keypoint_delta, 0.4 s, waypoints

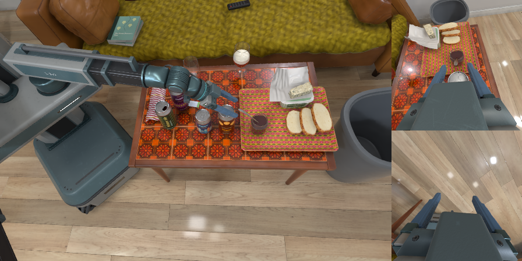R -389 799 -204, 0 100 0, -74 0 -67, 80. L 56 722 434, 73 68 -5, -7 0 -100, 53. Camera 898, -10 90 43, 99 11 0

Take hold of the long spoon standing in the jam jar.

R500501500 L537513499473526527470526479
